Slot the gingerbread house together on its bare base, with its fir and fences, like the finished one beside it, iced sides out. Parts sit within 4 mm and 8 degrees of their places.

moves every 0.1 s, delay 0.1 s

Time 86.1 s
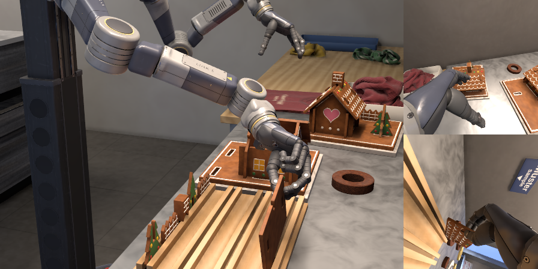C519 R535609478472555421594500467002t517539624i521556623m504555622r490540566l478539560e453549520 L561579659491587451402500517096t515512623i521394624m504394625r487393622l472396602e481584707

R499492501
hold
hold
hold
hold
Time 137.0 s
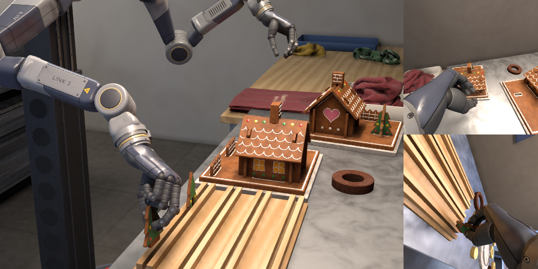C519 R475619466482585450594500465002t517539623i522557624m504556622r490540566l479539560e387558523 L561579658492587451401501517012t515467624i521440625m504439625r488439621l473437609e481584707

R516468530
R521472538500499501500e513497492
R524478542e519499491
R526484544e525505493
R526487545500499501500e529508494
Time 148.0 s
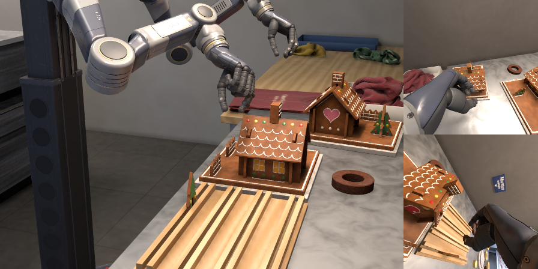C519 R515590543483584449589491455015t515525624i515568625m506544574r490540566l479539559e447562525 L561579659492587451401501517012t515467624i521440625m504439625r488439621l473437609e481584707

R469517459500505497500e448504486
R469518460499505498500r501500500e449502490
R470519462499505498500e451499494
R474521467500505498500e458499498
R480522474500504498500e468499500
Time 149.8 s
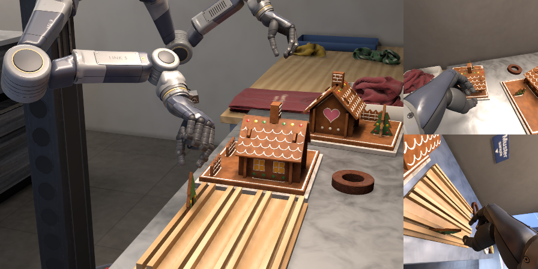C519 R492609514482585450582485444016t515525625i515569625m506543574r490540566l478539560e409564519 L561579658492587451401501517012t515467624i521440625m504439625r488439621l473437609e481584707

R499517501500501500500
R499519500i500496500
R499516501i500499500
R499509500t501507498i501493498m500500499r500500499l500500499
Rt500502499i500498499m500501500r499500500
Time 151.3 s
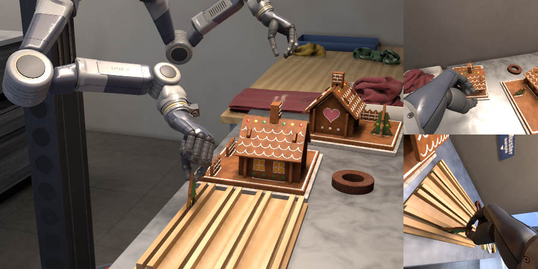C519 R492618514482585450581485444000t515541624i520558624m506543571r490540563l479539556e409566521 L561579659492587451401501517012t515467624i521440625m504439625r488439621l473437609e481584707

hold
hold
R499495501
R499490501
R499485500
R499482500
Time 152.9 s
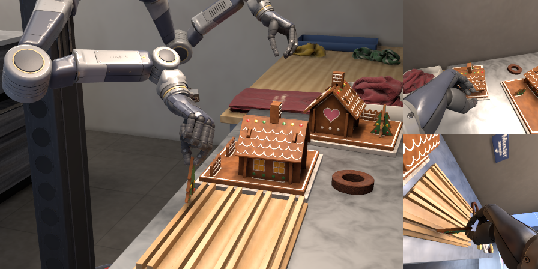C519 R492609514482585450581485444000t514541624i520558624m506543571r490540563l479539556e409564519 L561579659492587451401501517012t515467624i521440625m504439625r488439621l473437609e481584707

R502462504500498499500
R505454509500496500500e513487490
R509452516500492500500e520484489
R514455523500488500500e523485490
R519462529500485500500e526486492
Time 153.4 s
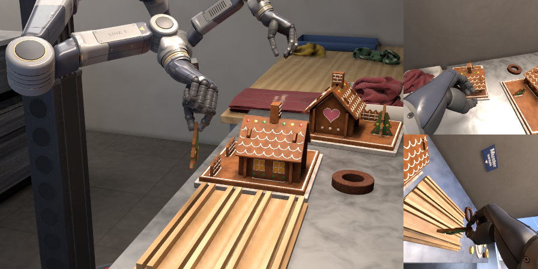C519 R495588518486585449585484450000t514541624i520558624m506543571r490540563l479539556e414558515 L561579658492587451401501517012t515467624i521440625m504439625r488439621l473437609e481584707

R522469533500483499500e528487495
R523477534500482499500e526490497
R523484534500481499500e523492499
R523488534500481499500e521493501
R523491534500481499500e520494502
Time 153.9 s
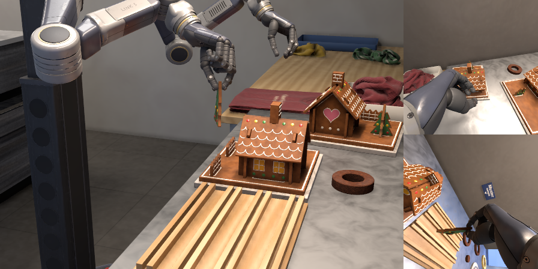C519 R509572535504585447596483480000t514541624i520558624m506543571r490540563l479539556e428552512 L561579659492587451401501517012t515467624i521440625m504439625r488439621l473437609e481584707

R523493534500481499500e520494503
R523493534500482499500e520494502
R523493534501482499500e519494503
R523493534501481499500e518494504
R524493534501481499500e519493505
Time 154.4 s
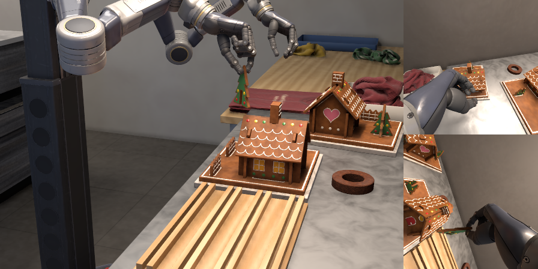C519 R523568554523585452597482515000t514541624i520558624m506543571r490540563l479539556e440548514 L561579659492587451401500517012t515467624i521440625m504439625r488439621l473437609e481584707

R524492533501481499500e518493505
R523494533501481499500e517493505
R523497533501481499500e517494506
R523501532501482499500e517496508
R523507532501482499500e516499509
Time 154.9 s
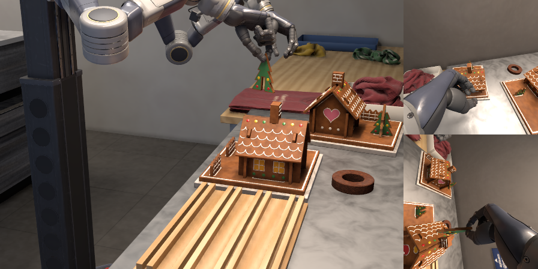C519 R538565574539585465585481549000t514541624i520558624m506543571r490540563l479539556e451543517 L561579659492587451401501517012t515467624i521440625m504439625r488439621l473437609e481584707

R523517531501482499500e514503510
R521527528501483499500e512508511
R516537521501487499500e507514511
R510543514501491499500e502519510
R504542508500495499500e498520509
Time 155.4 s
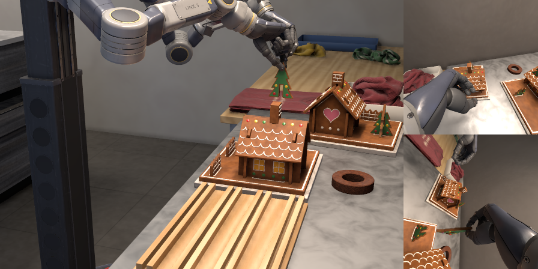C519 R551577590549585480566480572000t514541624i520558624m506543571r490540563l479539556e459546523 L561579659492587451401500517012t515467624i521440625m504439625r488439621l473437609e481584707

R501537503e496518507
R499527501e496514505
R498517500e497509503
R499508499e498504501
Re500501501
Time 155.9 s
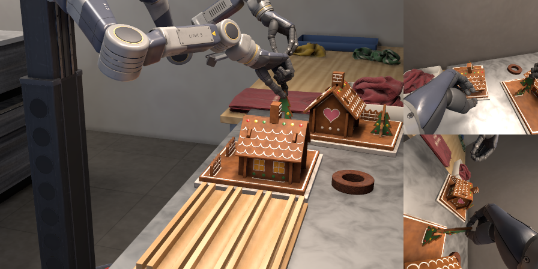C519 R553595592550585482562479575000t514541624i520558624m506543571r490540563l479539556e457554526 L561579659492587451401501517012t515467624i521440625m504439625r488439621l473437609e481584707

hold
hold
R498501499501500500500
R497502499502501501500
R497504499502501501500
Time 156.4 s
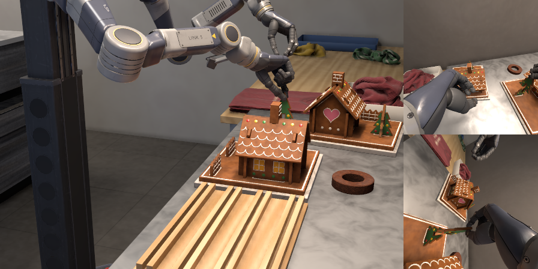C519 R553596592550585482562479575000t514541624i520558624m506543571r490540563l479539556e457555526 L561579659492587451401501517012t515467624i521440625m504439625r488439621l473437609e481584707

R498505500
R499507500
R499509500
R499512500
R499515499
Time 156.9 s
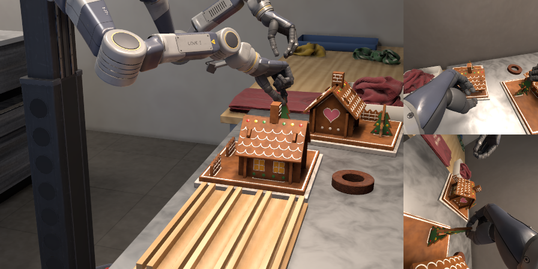C519 R553599592549586484563478574000t514541624i520558624m506543571r490540563l479539556e455557527 L561579659492587451401501517012t515467624i521440625m504439625r488439621l473437609e481584707

R498517500
R498518500
R499518500
R499517499
R498515499
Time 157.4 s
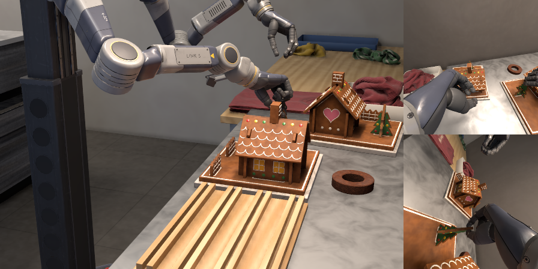C519 R553608592549585484563478574000t513542623i520558624m506543571r490540563l479539556e454562529 L561579659492587451401501517012t515467624i521440625m504439625r488439621l473437609e481584707

R499512499
R499510499
R499509500
hold
hold
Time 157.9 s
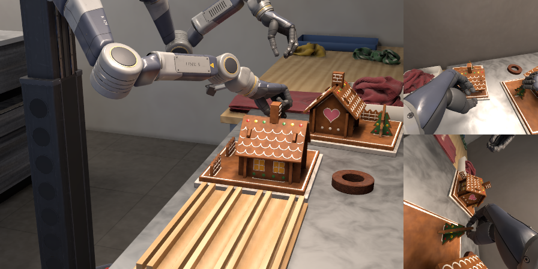C519 R553614592549585484563478574000t512542623i520558624m506543571r490540563l479539556e453565531 L561579659492587451401501517012t515467624i521440625m504439625r488439621l473437609e481584707

hold
R498501500500502499500
R498500500501503498500
R498500500501503499500
R498501500
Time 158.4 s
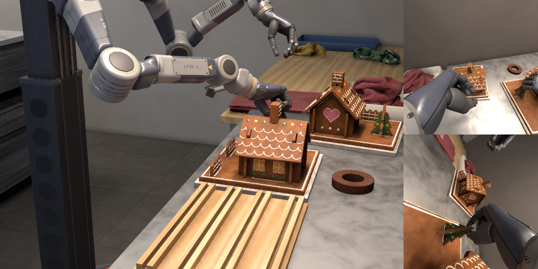C519 R553614592550585483564476573000t512542623i520558624m506543571r490540563l479539556e451568532 L561579659492587451401501517012t515467624i521440625m504439625r488439621l473437609e481584707

R498502500500501499500
R499504500
hold
hold
hold
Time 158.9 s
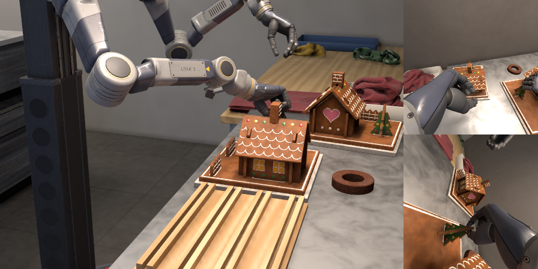C519 R553615592551584482565475571000t511543623i520558624m506543571r490540563l479539556e449570534 L561579659492587451401501517012t515467624i521440625m504439625r488439621l473437609e481584707

R499502499t503503499i500496499
R499501500t501500500i500500501
R499500500t500498500i500501500
R499499500t500497500i500502500
R499498500500500499500t500496500i500504500
Rt501488501i499510501m500500501r500500501l500500501
Rt503487501i498509501m500500502r500500502l500500502
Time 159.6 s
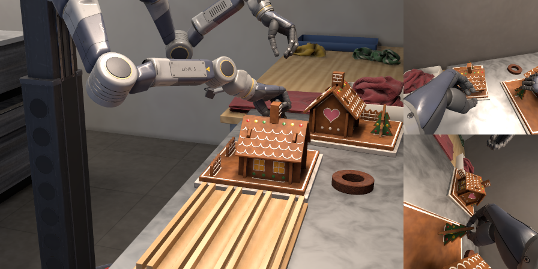C519 R553615592551584482565475571000t511539623i520561625m506543571r490540563l479539556e449571534 L561579659492587451401500517012t515467624i521440625m504439625r488439621l473437609e481584707

Rt503489501i497505500m500500503
Rt503494501i497500500r500500502l500500502
R499498500i498500500
R499489500t501499500i498500500m500500501
R498477500
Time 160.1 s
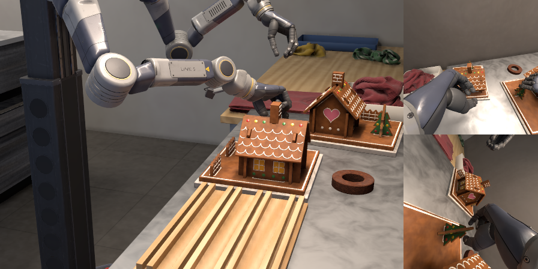C519 R553615592551584482565475571016t514525625i516568625m506543574r490540565l479539559e449571534 L561579659492587451401501517012t515467624i521440625m504439625r488439621l473437609e481584707

R496465498501500501500
R492457495502501502500e506478483
R484455488504504503500e497479480
R476457481507506505500
R470464476510508507500
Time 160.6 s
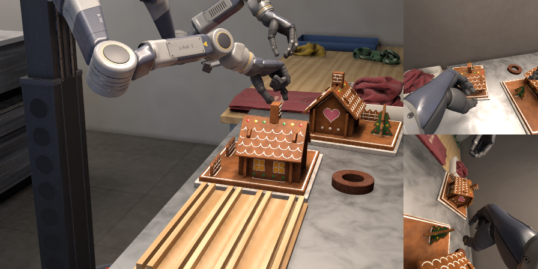C519 R549596590549586484568474569016t515525624i515569625m506543574r490540566l479539559e450562527 L561579659492587451401500517012t515467624i521440625m504439625r488439621l473437609e481584707

R465471472512509508500
R462477470513509509500
R462482469513510509500e461494484
R462487469513510510500e459495487
R462489470513510510500e458496492
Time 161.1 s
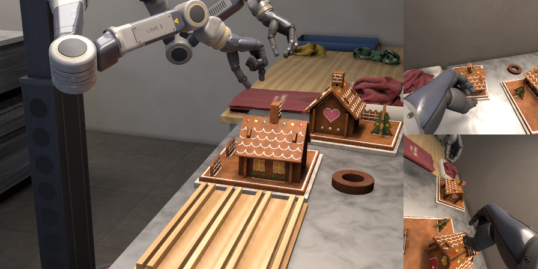C519 R529580576534594497582471550016t515525624i515569625m506543574r490540566l479539559e431558516 L561579659492587451401501517012t515467624i521440625m504439625r488439621l473437609e481584707

R463490470513510509500e456497496
R463490470513510509500e456497499
R463490469513510510500e457497502
R462490469513510510500e458497505
R462490469514510510500e459497508
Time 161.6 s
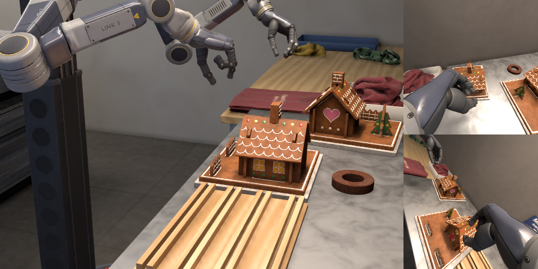C519 R508575560519597516594477526016t515525624i515569625m506543574r490540566l479539559e406557515 L561579659492587451401501517012t515467624i521440625m504439625r488439621l473437609e481584707

R462490469514510510500e461496510
R462490469513511509500e464496512
R462490469513510509500e467496513
R464491470512509509500e472495512
R467492473511508508500e477494510
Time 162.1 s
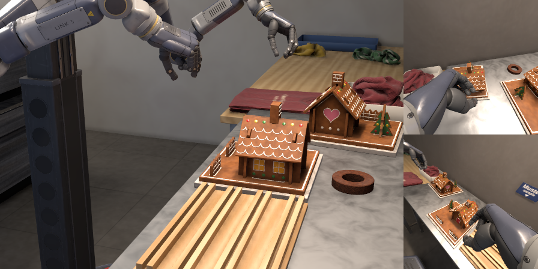C519 R486569544508592538599490503016t515525624i515569625m506543574r490540566l479539559e385555522 L561579658492587451401500517012t515467624i521440625m504439625r488439621l473437609e481584707

R475494479508506506500
R483495486505504504500
R491497494503502502500
R497499498
hold
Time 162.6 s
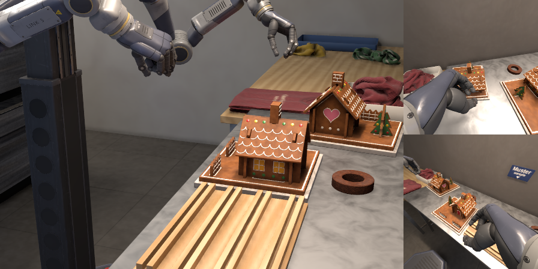C519 R474566535504587550600500492016t515525624i515569625m506543574r490540566l479539559e376553526 L561579658492587451401501517012t515467624i521440625m504439625r488439621l473437609e481584707

hold
hold
hold
R499500501
hold
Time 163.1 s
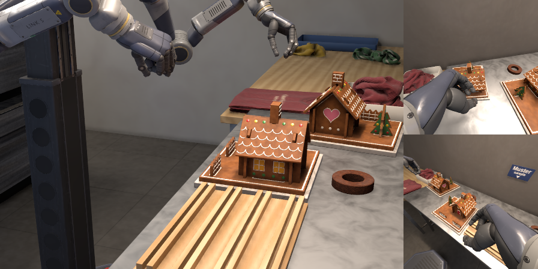C519 R474566535504587550600500492016t515525624i515569625m506543574r490540566l479539559e376553526 L561579658492587451401501517012t515467624i521440625m504439625r488439621l473437609e481584707

hold
R499500501
hold
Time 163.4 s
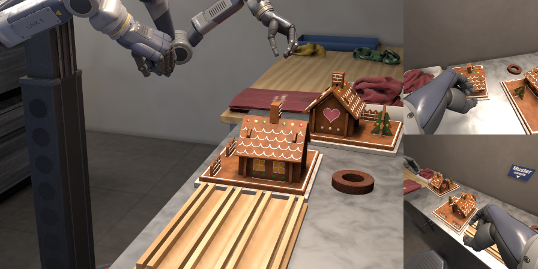C519 R474566535504587550600500492016t515525624i515569625m506543574r490540566l479539559e376553526 L561579658492587451401501517012t515467624i521440625m504439625r488439621l473437609e481584707

hold
hold
hold
hold
hold
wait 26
done
